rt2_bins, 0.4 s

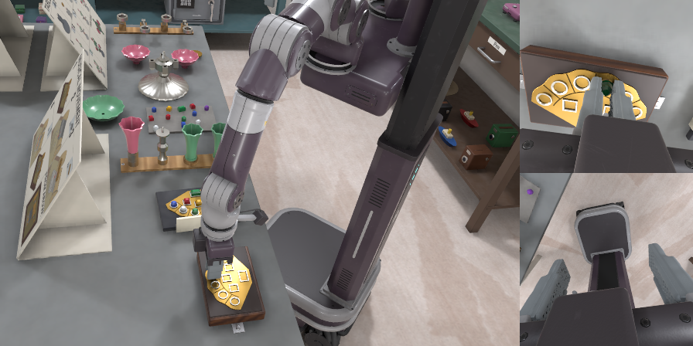R 342 -67 334, 0 0 -100, 0 -100 0, 94. L 37 641 51, 0 1 -100, 71 -71 -1, 13. Base. Camera -296 1208 906, 32 -68 -66, -84 -52 13

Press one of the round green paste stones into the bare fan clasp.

0 128 128 128 128 128 128 0 128 128 128 128 128 130 179 128 128 128
